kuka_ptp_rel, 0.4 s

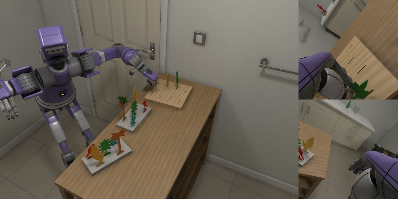R joints 157 78 -69 116 -81 108 -141, 377 -327 357, 0 0 -100, 100 0 0, 96, tips 15 -12 123, 21 106 124, 4 106 125, -13 107 122. L joints 143 115 -104 130 51 -81 36, 337 524 88, -13 27 -95, -90 -45 0, 0, tips 15 -38 125, 21 -52 126, 4 -52 125, -12 -49 122. Torso joints 363. Base. Camera 1410 -376 1042, -62 50 -61, 63 78 0

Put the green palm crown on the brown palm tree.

L: PTP_REL {A1 -0.06, A2 -1.08, A3 0.93, A4 0.73, A5 1.29, A6 -0.18, A7 -0.75}
L: GRIP(0.1)
